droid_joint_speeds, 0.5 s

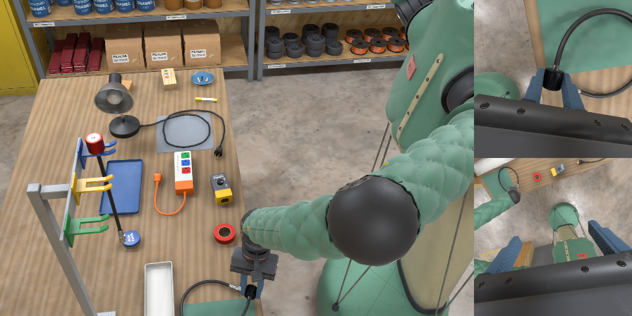R joints 141 22 -95 99 -42 97 -102, 541 66 1573, 0 0 -100, 0 -100 0, 110. L joints -64 137 22 123 67 -53 156, 595 372 844, 8 26 -96, 96 -28 0, 29. Torso joints 748. Camera 656 984 1938, -3 -71 -71, -100 4 0

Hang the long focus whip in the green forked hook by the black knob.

[0.00, 0.00, 0.00, 0.00, 0.00, 0.00, 0.00, 0.00, 0.48, -0.44, -0.02, 0.22, 0.14, 0.04, 0.02, 0.83, -0.001]
